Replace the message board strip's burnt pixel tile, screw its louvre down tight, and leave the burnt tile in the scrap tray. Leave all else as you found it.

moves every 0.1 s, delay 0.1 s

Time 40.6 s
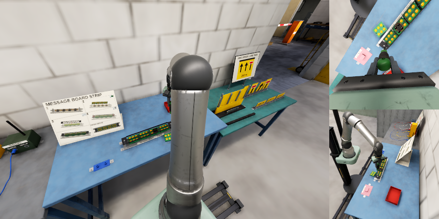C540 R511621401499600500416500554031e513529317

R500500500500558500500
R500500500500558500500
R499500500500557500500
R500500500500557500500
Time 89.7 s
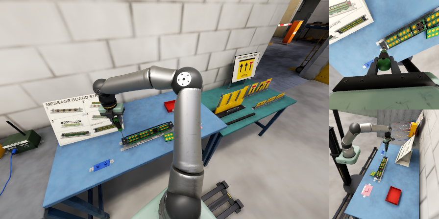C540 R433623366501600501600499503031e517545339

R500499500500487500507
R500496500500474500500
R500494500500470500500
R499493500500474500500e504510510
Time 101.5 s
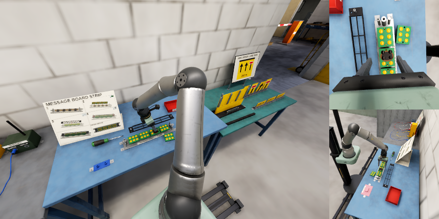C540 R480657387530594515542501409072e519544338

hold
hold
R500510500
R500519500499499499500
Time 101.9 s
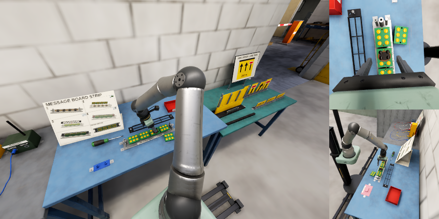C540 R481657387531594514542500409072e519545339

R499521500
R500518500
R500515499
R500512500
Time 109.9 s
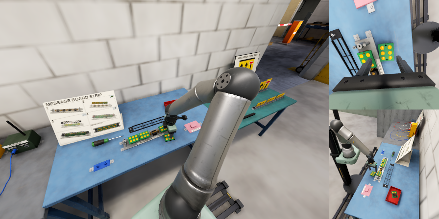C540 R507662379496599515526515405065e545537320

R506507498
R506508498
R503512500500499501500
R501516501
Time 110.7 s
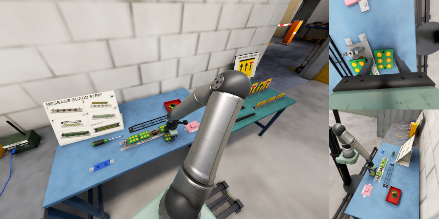C540 R509673380495599515526515405065e546543328

R499506500
hold
R500501500500500500460
R500501500500500500460
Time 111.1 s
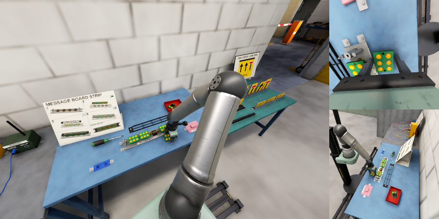C540 R509675380496599514526515405060e546544330

R500501501500500500460
R500501501500500500490
R499501501501500501490
R499501500501500501490
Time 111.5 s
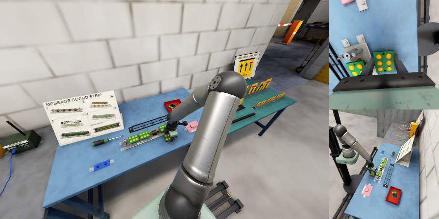C540 R509675380496599514526515405055e546544330

hold
hold
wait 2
R500487500
R499473501
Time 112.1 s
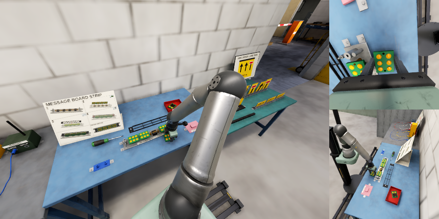C540 R509674380496599515526515405055e546543328

R494463502499499500500
R485462505498497499500
R473474509496495498500
R461489511494493497500
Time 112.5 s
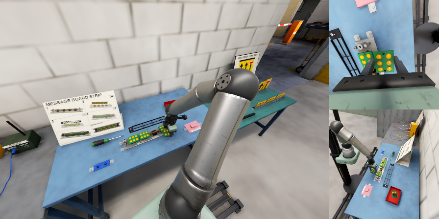C540 R504659382496599513529513405055e545539323

R456497514494492497500e487517533
R458501513495492498500
R468507510496494499500
R479513506497496499500
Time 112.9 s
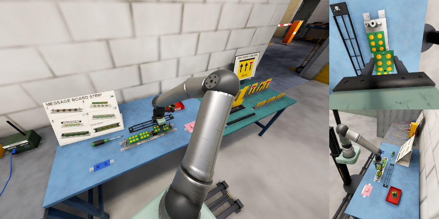C540 R486658387499600504541504409055e539547336

R490516503
R497516501
R499510500
R500503500
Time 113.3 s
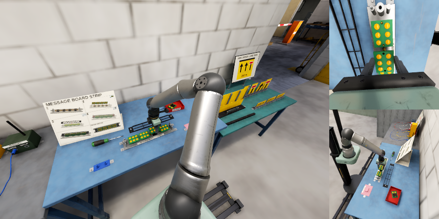C540 R482665388500600502543502410055e537550341

hold
hold
R501502500
R501504500
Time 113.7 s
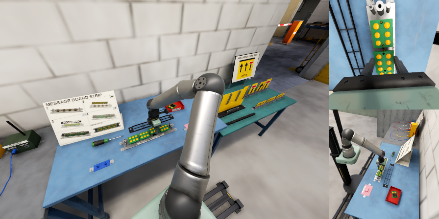C540 R482665388500600502543502410055e537550341

R501505500
R500505500
R500505500
R500505500
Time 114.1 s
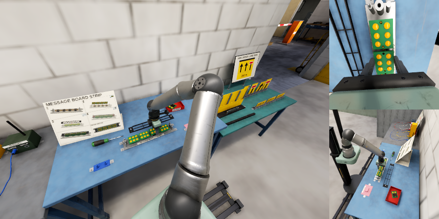C540 R483667388500600502543502410055e537552342

R500505499
R500505500
hold
hold
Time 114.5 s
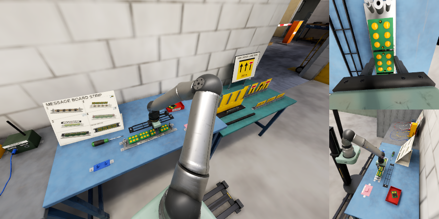C540 R483669388500600502543502410055e536552343

R500503500500500500517
hold
R500501501
hold
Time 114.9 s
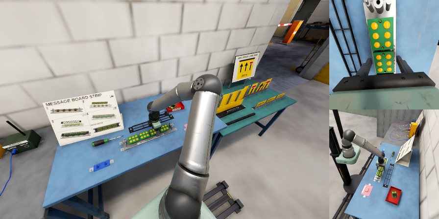C540 R483670388500600502543502410072e536552343

R500493500
R500482500
R498477507
R493478520499500500500
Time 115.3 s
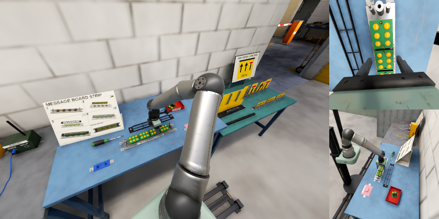C540 R482663390500600502543502410072e537550341

R490485531e498513513
R488494538e494521520
R487500541499501500500e489524523
R486501540e485525523
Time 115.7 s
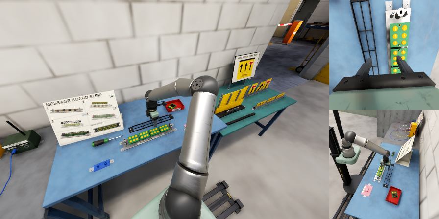C540 R477659405500600500542500409072e534558348

R489505532e487522519
R494513520
R498513509
R499506503
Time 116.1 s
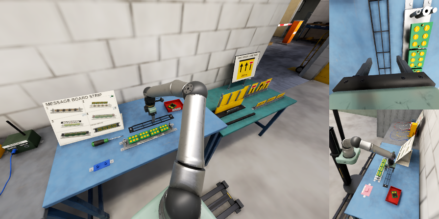C540 R474663415500600500542500409072e530565355

hold
hold
R501511500
R501521500500501499500
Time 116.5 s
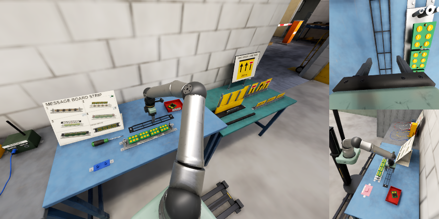C540 R474665415500600500542500409072e530566356

R500523501
R499520500
R501517500
R500512500
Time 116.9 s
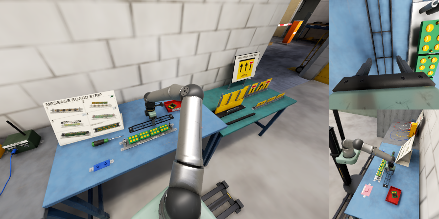C540 R474674415501600500541500409072e528571358

R500506500
hold
R500500500
R500500500500500500460
R500500500500500500460
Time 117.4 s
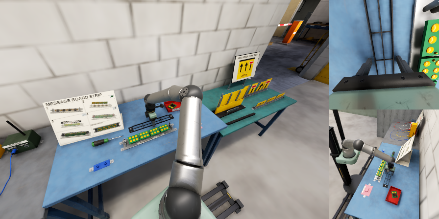C540 R474676416501600500541500409072e528571359

R500500500500500500460
R500500500500500500490
R500500500500500500490
R500500500500500500490
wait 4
R500486500
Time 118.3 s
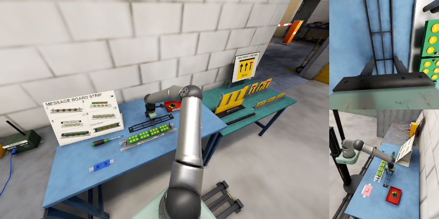C540 R474676416501600500541500409055e528571359

R500473500
R500465499e505485491
R499465496
R500474484
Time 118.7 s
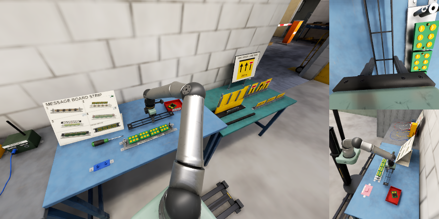C540 R474662415500600500541500409055e529565354

R498485471
R498493465
R498498463
R499500463
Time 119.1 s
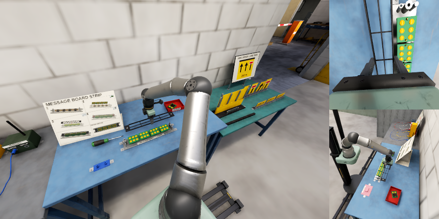C540 R473658400501600501541500409055e531555347

R499500463
R498502466e502487487
R498504471e501491491
R499508482e499497497
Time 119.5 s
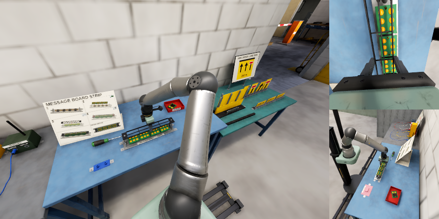C540 R473659385501600500541500409055e531548341

R499510493
R500508498
hold
R500500500500499500500
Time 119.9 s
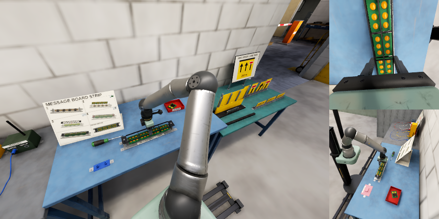C540 R472662383501600500541500409055e531549342

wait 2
R500499500
hold
R500500500
R500502500
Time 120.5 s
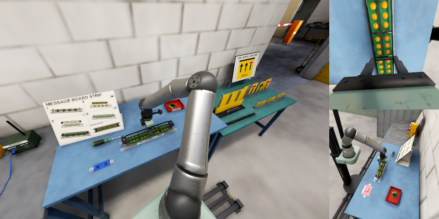C540 R472662383501600500542500409055e531549342

R500504500
R500505500
R500506500
R500506500
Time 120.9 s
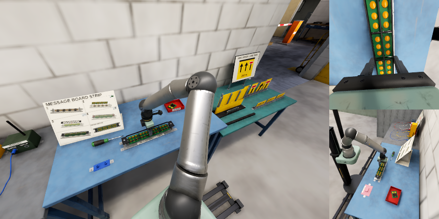C540 R472664383501600500542500409055e531550343

hold
hold
R500502499500501500517
hold
R500501500
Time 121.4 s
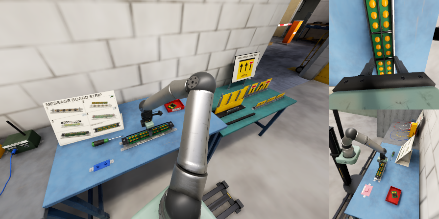C540 R472665383501600500541500409072e530550343

hold
R499497500
R496485499
R491475498501500498484
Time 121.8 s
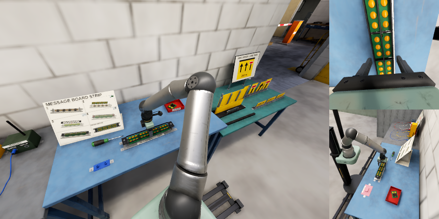C540 R472664383501600500541500409072e530549342

R475481495503500495500
R458494492503500492500
R451501490504500491500e453506511
R451501490504500491500e452510510
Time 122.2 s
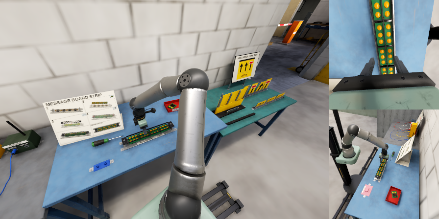C540 R459658381509599504541500409056e515547342

R450500490504500491500e449512507
R450501490505500490500e448514505
R451501489505500491500e448517503
R450501490504500491500e448520501
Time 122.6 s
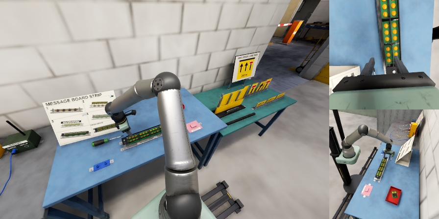C540 R436658376524597510541500409056e492554345

R450501490504500491500e447523498
R450501489505499491500e447525494
R451500489505499491500e447528491
R451500490505500491500
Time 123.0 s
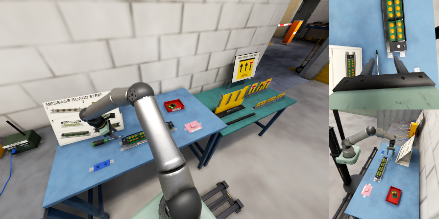C540 R414658372537591517541500409056e468565343

R451501491504500491500
R452501490504500491500
R459501491504500493500
R469500494504499495500
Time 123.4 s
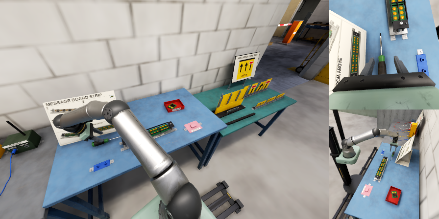C540 R393658367549584521541499409056e445582334

R484500498502500497500
R495500499
hold
hold
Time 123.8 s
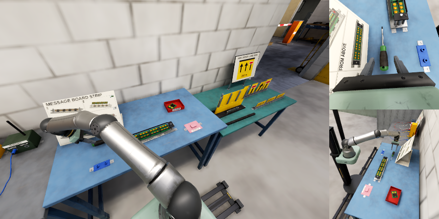C540 R386658366553582523541500409056e440587330

R500513502500500500494
R500525504
R499529503500501500500
R499527501
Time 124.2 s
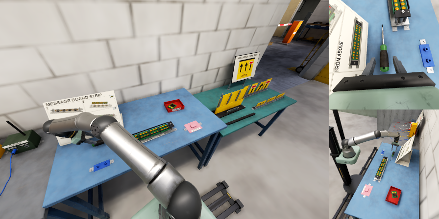C540 R387665367553582523540500409050e439593331

R500523500e499514503
R500516500e500510503
R500508500
hold
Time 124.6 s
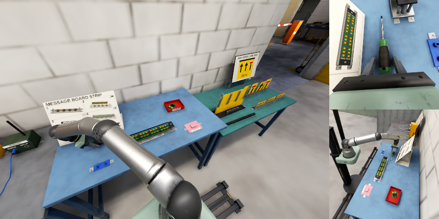C540 R386674367553582523540500408050e438597331

hold
R500500500500500500494
hold
R500500500500500500494
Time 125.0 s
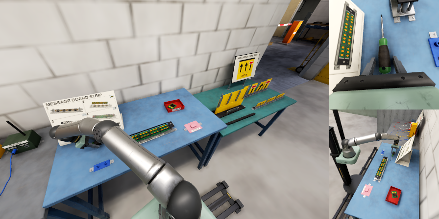C540 R386674367553582523540500408044e438597331

hold
R500500500500500500494
hold
R500500500500500500494
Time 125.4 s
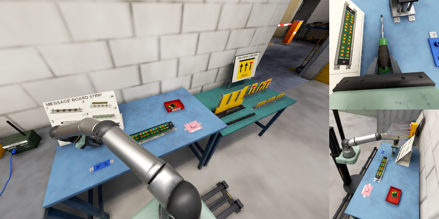C540 R386674367553582523540500408033e438597331

hold
R500500500500500500494
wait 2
R500485500
R500470500
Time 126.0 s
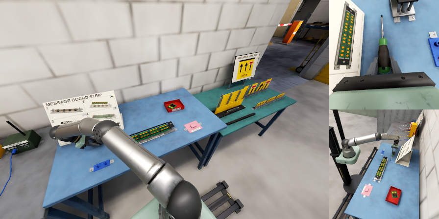C540 R386672367553582523540500408033e439596331

R501458500499499503500
R503455499496499506500
R506455500491499513500e535457517
R508460499485497521500
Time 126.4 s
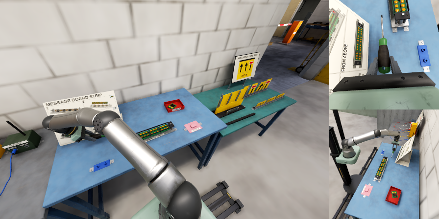C540 R388653367543589518542498409033e448580335

R510466498482496527500
R510472497481495530500
R510474497481495532500e575475529
R510474497481495533500e576488528
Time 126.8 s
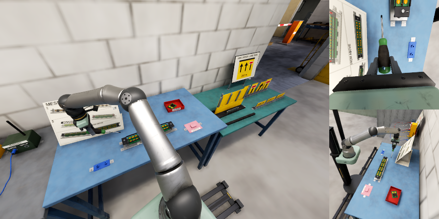C540 R392640366499600494550495414032e478563347

R510475497482496533500e574502527
R509478498482496532500
R509483499482497531500
R509489500482498530500
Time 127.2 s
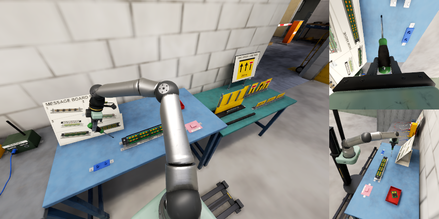C540 R396630365455583468557499418032e508568358

R508495500482499528500
R508500501482500527500
R507503501483500525500
R507504502485500521500
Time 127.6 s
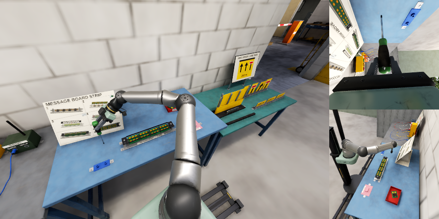C540 R400629365428548450557501418032e528595367

R505509501489500514500e516554505
R503514500494500508500e508538502
R501516500e502523501
R500515500e502513500
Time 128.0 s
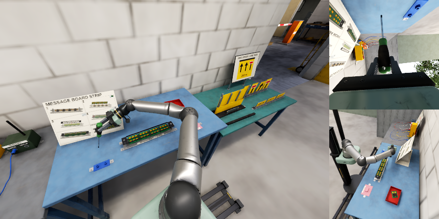C540 R401635365422531446557501418032e533613369

R500510500500500500500
hold
hold
hold
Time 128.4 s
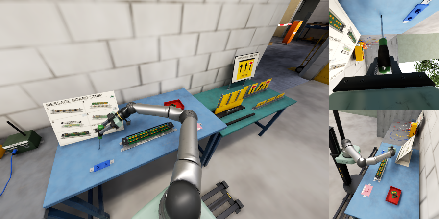C540 R401638365422530445557501418032e533616369

R500502500505500492507
R500503500510500485500
R500503500514500482500
R500503500515500480500
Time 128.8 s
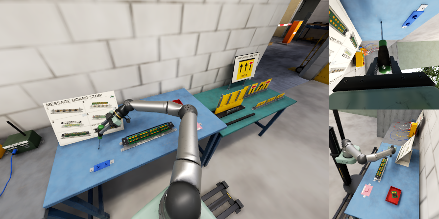C540 R401639365429550450558500418032e529600368

R501502501515500479500
R501502501515500479500
R501502501515501479500
R501501501514501480500
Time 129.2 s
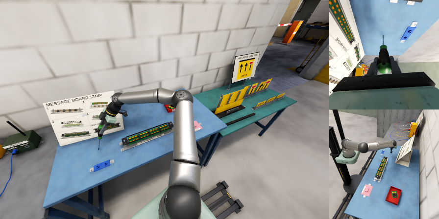C540 R402639365450579465557500418032e516575362

R502500501513500482500
R502500501511500485500
R501499501506500492500
R500498501502500497500
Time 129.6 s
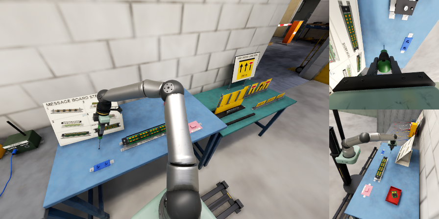C540 R402639366468592478557501418032e506563355

R500495500
R499492499
hold
R500498500
